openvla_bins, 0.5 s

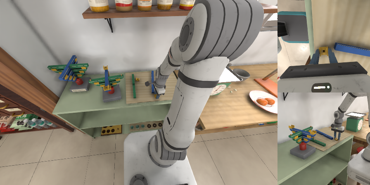R 140 23 724, 0 62 79, -22 -77 60, 29. Base. Camera 610, 0 -62 -78

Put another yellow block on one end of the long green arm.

120 100 96 128 128 128 0 128 128 128
